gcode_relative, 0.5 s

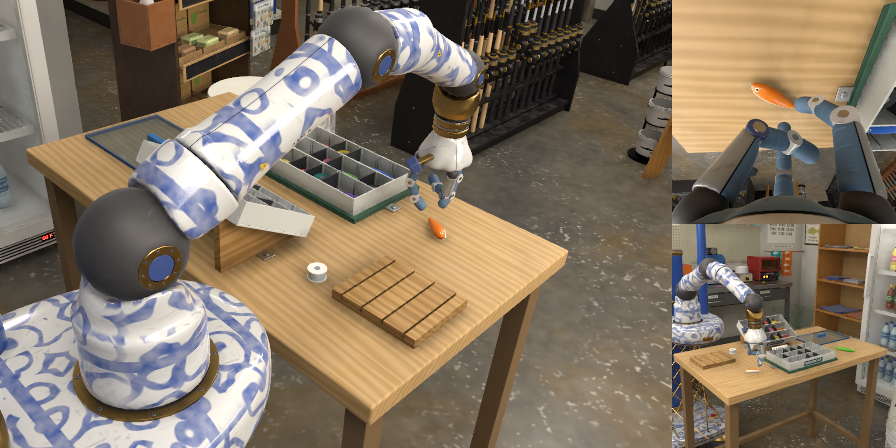R 678 45 49, 2 4 -100, 51 86 5, 33, tips 0 28 101, 20 11 147, -19 11 147. Base. Camera -214 -511 647, 63 56 -53, 69 -72 6

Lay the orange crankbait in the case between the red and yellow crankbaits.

G91 G1 X3.3 Y-1.8 Z-22.5 A0.0 B0.0 C-1.6 S33.1
